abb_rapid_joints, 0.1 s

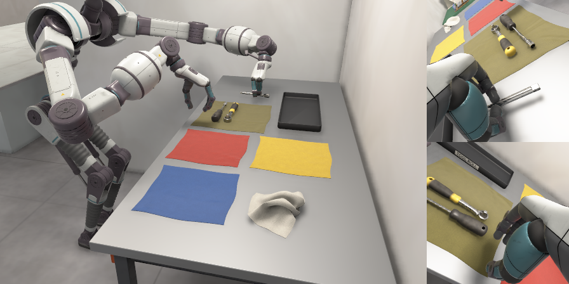R joints 78 48 -47 129 41 -95 58, 655 -163 943, 0 0 -100, 100 2 0, 45, tips 21 26 153, 30 91 155, 6 91 154. L joints 106 39 -79 68 114 -72 -68, 849 190 880, 0 0 -100, 1 100 0, 0, tips 23 -44 133, 27 -69 135, 9 -56 79. Torso joints 406. Base. Camera 1040 -1446 1435, -22 87 -44, 97 24 0
T_ROB_R: MoveAbsJ [78.0,48.2,-46.8,128.6,40.9,-95.1,57.5], vmax, fine, tool0;
T_ROB_R: g_MoveTo 44.6;
T_ROB_R: Set_thumb [21.0,25.8,152.9];
T_ROB_R: Set_index [29.8,90.6,154.6];
T_ROB_R: Set_middle [5.5,90.9,154.2];
T_ROB_L: MoveAbsJ [106.5,38.8,-79.5,67.7,113.9,-71.9,-68.4], vmax, fine, tool0;
T_ROB_L: g_MoveTo 0.0;
T_ROB_L: Set_thumb [23.5,-43.7,132.8];
T_ROB_L: Set_index [27.3,-69.3,134.7];
T_ROB_L: Set_middle [8.5,-55.6,78.6];
Set_torso [405.5];
Set_base [0.0,0.0,0.0];

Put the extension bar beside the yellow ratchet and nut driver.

T_ROB_R: g_MoveTo 44.9;
T_ROB_R: Set_thumb [21.3,26.4,152.9];
T_ROB_R: Set_index [29.8,90.7,154.6];
T_ROB_R: Set_middle [5.6,91.0,154.2];
T_ROB_L: MoveAbsJ [106.9,38.9,-79.2,68.0,113.9,-72.5,-67.8], vmax, fine, tool0;
T_ROB_L: Set_thumb [24.5,-50.4,130.0];
T_ROB_L: Set_index [28.1,-64.0,132.1];
T_ROB_L: Set_middle [8.5,-55.6,78.5];
